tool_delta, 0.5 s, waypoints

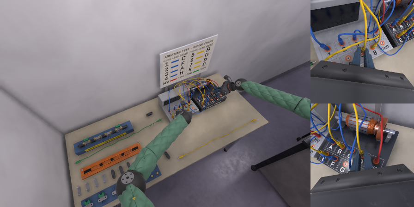R 446 981 796, -62 71 34, 49 1 87, 10. L 174 983 608, 13 71 70, 98 0 -18, 10. Base. Camera 1867, -3 82 57, 100 4 0

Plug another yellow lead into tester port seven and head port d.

R483499517500500500490 L481501516500500500490 B500500500
